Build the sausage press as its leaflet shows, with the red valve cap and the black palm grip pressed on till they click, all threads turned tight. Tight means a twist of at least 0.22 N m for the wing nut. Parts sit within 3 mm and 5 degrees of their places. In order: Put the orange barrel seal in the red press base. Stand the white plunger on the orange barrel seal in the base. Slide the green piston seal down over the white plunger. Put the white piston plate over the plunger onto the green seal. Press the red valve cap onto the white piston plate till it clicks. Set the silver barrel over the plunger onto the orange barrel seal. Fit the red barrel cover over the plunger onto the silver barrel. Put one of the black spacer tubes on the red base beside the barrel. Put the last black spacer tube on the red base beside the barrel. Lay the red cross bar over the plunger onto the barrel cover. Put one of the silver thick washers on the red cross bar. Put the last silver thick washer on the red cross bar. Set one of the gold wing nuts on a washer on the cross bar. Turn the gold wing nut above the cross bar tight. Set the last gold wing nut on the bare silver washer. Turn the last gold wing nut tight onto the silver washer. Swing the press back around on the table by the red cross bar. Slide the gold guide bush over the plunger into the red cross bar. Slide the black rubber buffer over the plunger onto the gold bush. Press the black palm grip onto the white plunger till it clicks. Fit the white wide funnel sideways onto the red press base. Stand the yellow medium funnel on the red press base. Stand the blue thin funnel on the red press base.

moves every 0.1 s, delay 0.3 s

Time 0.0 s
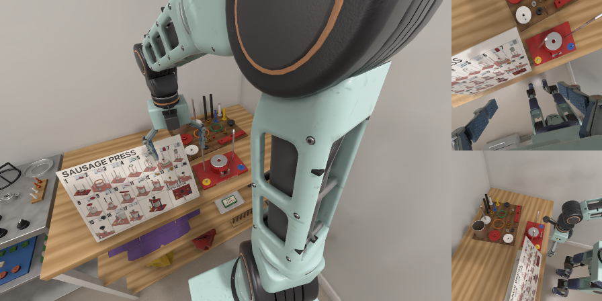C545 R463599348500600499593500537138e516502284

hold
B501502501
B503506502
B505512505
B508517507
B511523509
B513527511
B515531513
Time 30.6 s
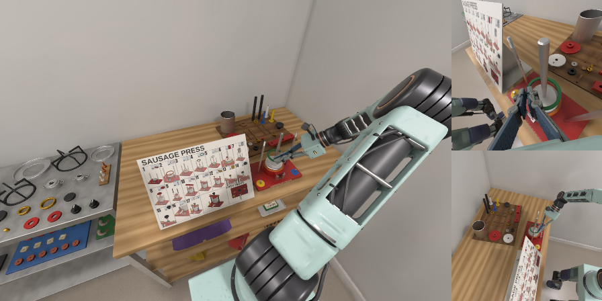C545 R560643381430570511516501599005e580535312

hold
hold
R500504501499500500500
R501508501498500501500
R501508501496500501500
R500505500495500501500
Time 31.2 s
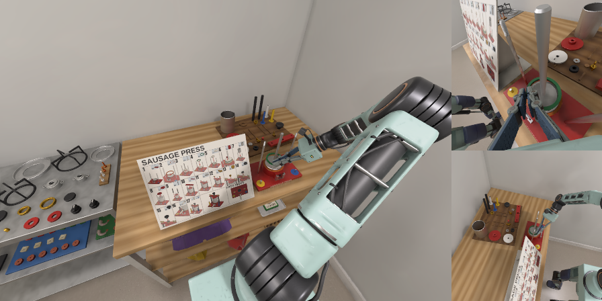C545 R560647381430570511515500599005e581539314

R499502501496500500500
hold
R500501500
hold
R500501500500500500510
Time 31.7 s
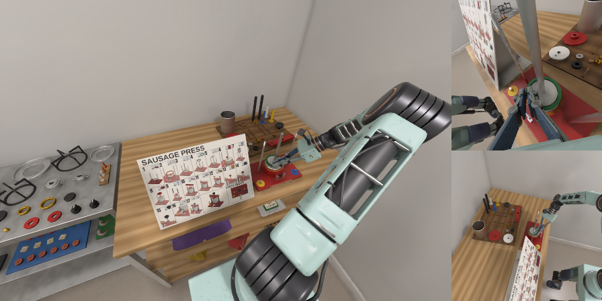C545 R560650382429570506515507599005e582543317

R500501500500500500508
hold
hold
R499499500
R499489500
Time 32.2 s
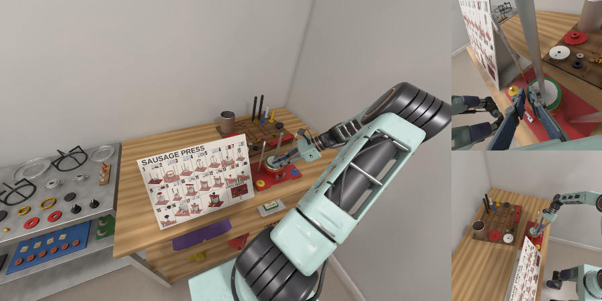C545 R560650382429570506515507599013e582543318

R499475501
R500459500500501500500
R499449499500502499500
R498446499500502498500
R496445499500503498500
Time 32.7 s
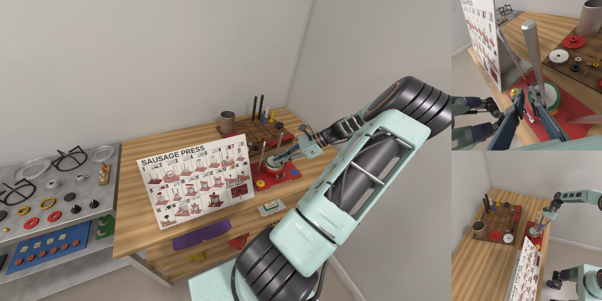C545 R560643382429570506516507599014e580540316

R495444500499505498500
R492447503499507497540
R484458516499511496540
R476472530499514495540
R472490541499515495540
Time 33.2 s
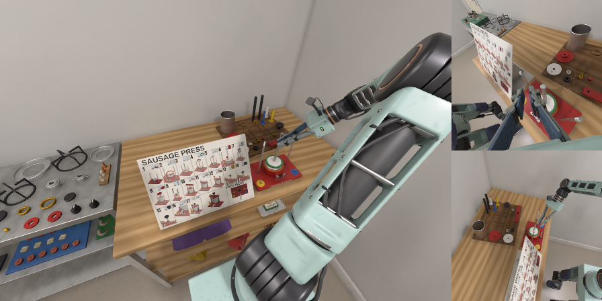C545 R558613382433574511523506597014e569523306

R472505545499515496540
R473516546499515495540
R475521544498515494531
R477528541497517493500
R479534537497518493500
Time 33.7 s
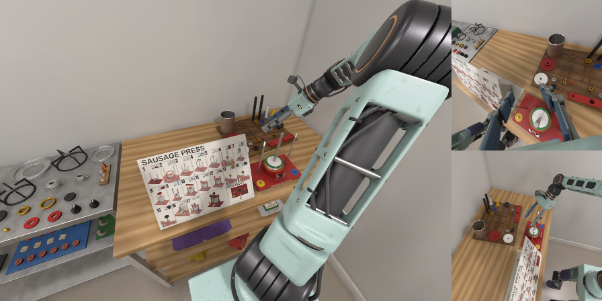C545 R545605400445580525548505588072e556515305

R481540532497518494500
R483542527497519495500
R485544524498519495500
R485544521498519496500
R486549516499518497500
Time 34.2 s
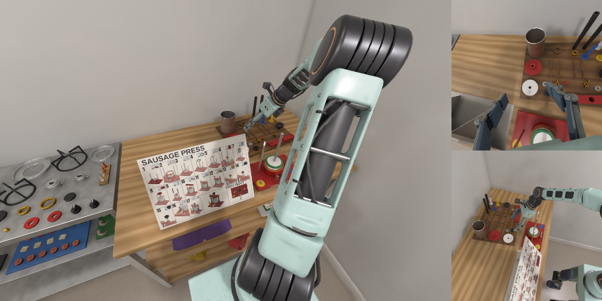C545 R533622420464587534573504568096e547519318

R487553512500516497500
R491553504501512498500
R492551497502509500500
R497540493
R499527492502502500500
